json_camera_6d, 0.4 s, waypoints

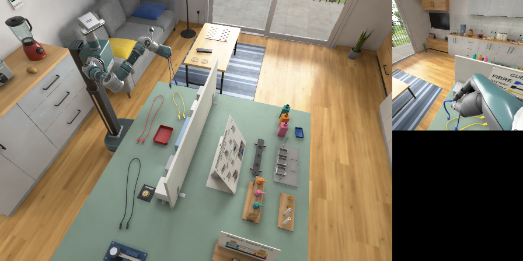R -197 -539 1654, 12 8 99, 98 15 -13, 0, tips 15 37 125, 16 52 126, 6 45 63, -10 43 56, -22 42 51. Base. Camera 2289, -1 -60 -80
{"arm": {"position": [-0.197, -0.539, 1.654], "rotation": [0.163, -0.985, 0.055, 0.979, 0.154, -0.133], "gripper": 0.000, "thumb": [0.015, 0.037, 0.125], "index": [0.016, 0.052, 0.126], "middle": [0.006, 0.045, 0.063], "ring": [-0.010, 0.043, 0.056], "little": [-0.022, 0.042, 0.051]}, "base": [0.000, 0.000, 0.000]}

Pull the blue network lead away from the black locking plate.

{"arm": {"position": [-0.198, -0.538, 1.652], "rotation": [0.163, -0.985, 0.052, 0.979, 0.155, -0.133], "gripper": 0.000, "thumb": [0.017, 0.057, 0.117], "index": [0.020, 0.032, 0.117], "middle": [0.006, 0.045, 0.063], "ring": [-0.010, 0.042, 0.056], "little": [-0.021, 0.041, 0.051]}, "base": [0.000, 0.000, -0.001]}
